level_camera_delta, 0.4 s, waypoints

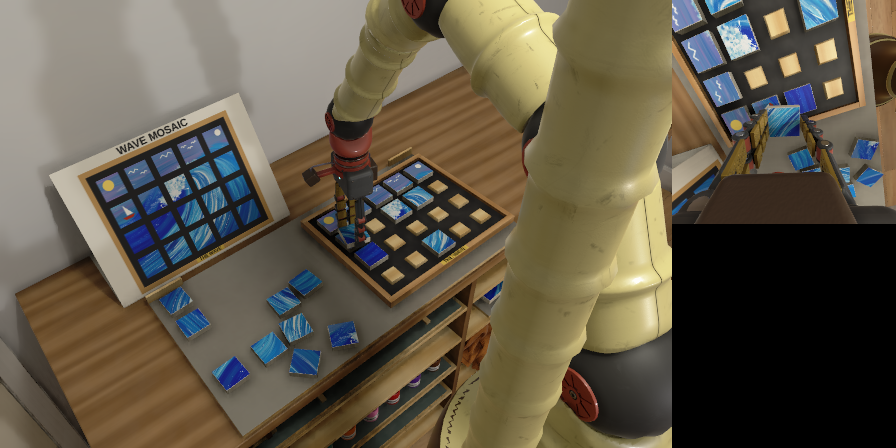R -6 845 836, -1 100 0, 37 0 -93, 50. Base. Camera 940, -3 70 71, 100 5 0

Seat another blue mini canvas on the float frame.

R573500532501577500495 B500500500
